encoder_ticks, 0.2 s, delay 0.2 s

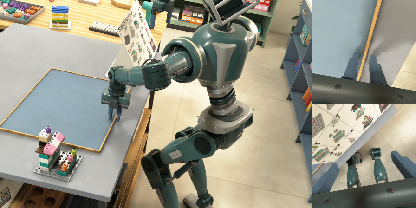R joints 115 26 -91 98 -66 96 -106, 411 -67 249, 0 0 -100, 0 -100 0, 110. L joints 52 120 -80 139 -97 61 144, 191 427 23, -1 1 -100, -85 -52 0, 22. Torso joints 317. Base. Camera -686 1328 979, 49 -66 -57, -74 -66 13
3362,2344,1011,3169,1299,3145,837,110,2643,3411,1134,3631,949,2747,3687,22,317,0,0,2048

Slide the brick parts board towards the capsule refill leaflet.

3361,2344,1011,3168,1299,3145,837,110,2639,3406,1128,3629,940,2740,3692,22,317,0,0,2048
